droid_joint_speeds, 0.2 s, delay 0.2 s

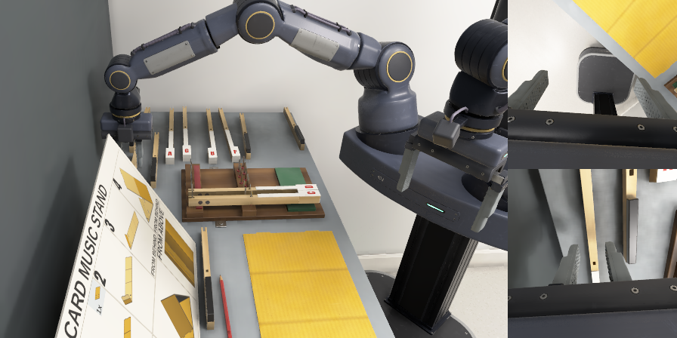R joints 21 61 -31 47 11 64 89, 558 -532 833, 0 0 -100, -79 61 0, 32. L joints -26 19 -9 100 -17 68 24, 428 145 1057, 0 0 -100, 0 -100 0, 110. Torso joints 530. Base. Camera 1021 337 1444, -60 -59 -54, -73 68 7

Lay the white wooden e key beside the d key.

[0.04, 0.11, 0.02, -0.03, 0.02, -0.09, 0.00, 0.71, 0.00, 0.00, 0.00, 0.00, 0.00, 0.00, 0.00, 0.00, 0.000, 0.000, 0.000, 0.00]
